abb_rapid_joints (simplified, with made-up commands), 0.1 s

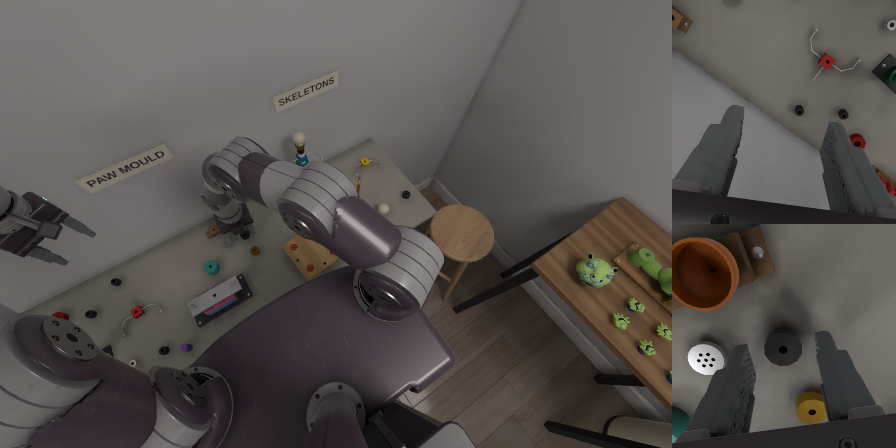R joints -25 68 23 60 0 29 -148, 483 11 33, 0 0 -100, -13 -99 0, 46. L joints 15 28 5 98 1 49 13, 467 299 337, 1 -1 -100, -48 88 -1, 58. Torso joints 834. Base. Camera -4 -31 889, 37 -24 -90, -53 -85 0
T_ROB_R: MoveAbsJ [-25.2,68.0,23.3,59.8,0.2,28.9,-147.6], v10, fine, tool0;
T_ROB_R: g_MoveTo 45.8;
T_ROB_L: MoveAbsJ [15.4,27.8,5.2,97.7,0.8,49.0,12.9], v10, fine, tool0;
T_ROB_L: g_MoveTo 58.2;
Set_torso [833.8];
Set_base [0.0,0.0,0.0];

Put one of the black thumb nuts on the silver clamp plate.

T_ROB_R: MoveAbsJ [-25.3,70.6,23.2,57.9,-0.2,27.7,-147.6], v150, fine, tool0;
T_ROB_L: MoveAbsJ [15.4,27.7,5.2,97.8,0.8,49.0,12.9], v10, fine, tool0;
